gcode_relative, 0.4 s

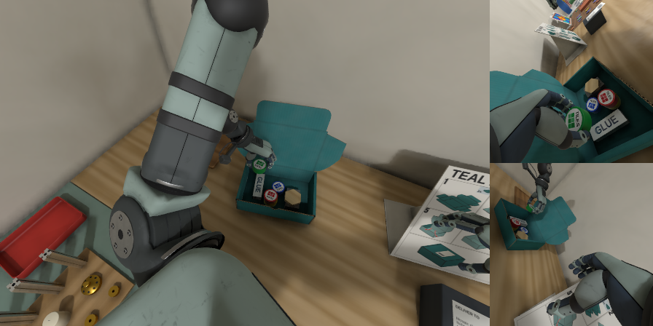R 465 -146 243, 14 22 -96, 49 83 26, 66, tips 12 0 105, 18 79 106, 3 78 105, -11 79 103. L 377 287 131, -1 -1 -100, -73 68 0, 38, tips 13 -13 104, 18 -64 105, 4 -64 105, -11 -59 103. Base. Head 48 54. Camera 103 53 649, 39 43 -81, 74 -67 0

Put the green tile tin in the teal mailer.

T1 G91 G1 X-0.1 Y-0.6 Z0.0 A0.0 B0.0 C0.0 S65.6
T2 G91 G1 X37.2 Y-49.5 Z-33.9 A-0.3 B-0.3 C-11.7 S23.5
